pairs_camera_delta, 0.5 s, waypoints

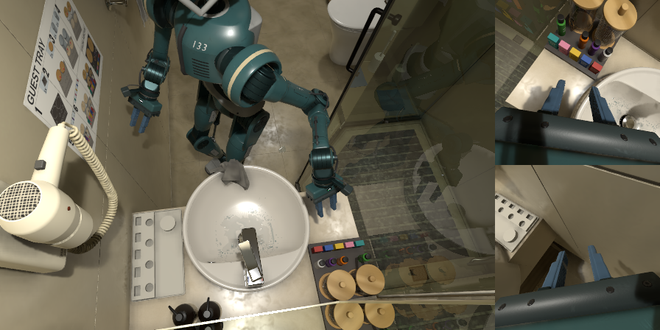R -400 -141 1076, -44 79 43, -79 -57 24, 35. L 262 147 976, 22 79 57, -88 41 -23, 41. Base. Camera 1912, 3 -42 -91

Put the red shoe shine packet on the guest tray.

done
